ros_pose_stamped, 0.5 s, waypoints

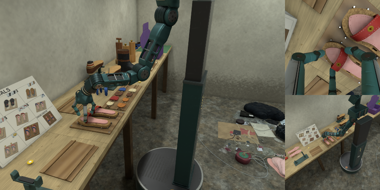R 436 369 860, 14 2 -99, -97 -20 -14, 66, tips 0 -32 150, 40 23 152, -40 23 152. Base. Camera -244 1150 1465, 34 -83 -44, -93 -38 0
pose: {position: {x: 0.4355, y: 0.3687, z: 0.8601}, orientation: {x: -0.774, y: 0.630, z: -0.048, w: 0.052}}
gripper: {position: 0.0662}
thumb: {thumb_x: 0.0000, thumb_y: -0.0322, thumb_z: 0.1497}
index: {index_x: 0.0398, index_y: 0.0230, index_z: 0.1524}
middle: {middle_x: -0.0398, middle_y: 0.0230, middle_z: 0.1524}
base: {forward: 0.0000, left: 0.0000, turn_left: 0.000}

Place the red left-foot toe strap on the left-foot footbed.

pose: {position: {x: 0.4358, y: 0.3694, z: 0.8506}, orientation: {x: -0.771, y: 0.634, z: -0.043, w: 0.052}}
gripper: {position: 0.0510}
index: {index_x: 0.0229, index_y: 0.0133, index_z: 0.1487}
middle: {middle_x: -0.0228, middle_y: 0.0133, middle_z: 0.1487}
base: {forward: 0.0001, left: 0.0000, turn_left: 0.000}
